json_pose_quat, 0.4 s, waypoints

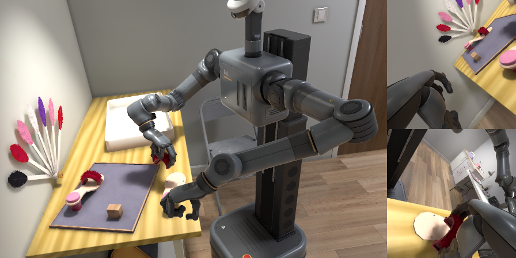R 467 -13 105, 17 13 -98, -54 84 2, 63, tips 17 7 123, 27 87 124, 6 87 124, -14 43 57. L 544 335 141, 28 8 -96, -85 49 -21, 22, tips 17 -20 108, 26 -73 109, 6 -44 74, -13 -40 66. Base. Camera 746 965 815, -35 -80 -50, -90 44 -8
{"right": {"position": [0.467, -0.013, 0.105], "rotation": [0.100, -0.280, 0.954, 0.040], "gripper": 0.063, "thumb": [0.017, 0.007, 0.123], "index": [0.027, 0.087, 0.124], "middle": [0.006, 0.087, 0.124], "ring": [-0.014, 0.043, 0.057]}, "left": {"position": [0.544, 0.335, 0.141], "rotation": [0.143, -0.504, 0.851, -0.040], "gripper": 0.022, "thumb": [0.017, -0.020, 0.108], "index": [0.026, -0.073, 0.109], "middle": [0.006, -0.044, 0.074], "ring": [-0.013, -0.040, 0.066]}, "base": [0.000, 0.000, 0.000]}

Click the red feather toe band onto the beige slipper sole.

{"right": {"position": [0.449, 0.009, 0.072], "rotation": [0.092, -0.446, 0.889, 0.056], "gripper": 0.049, "thumb": [0.017, 0.016, 0.123], "index": [0.027, 0.083, 0.125], "middle": [0.006, 0.082, 0.124], "ring": [-0.013, 0.043, 0.057]}, "left": {"gripper": 0.023, "thumb": [0.017, -0.019, 0.108]}}
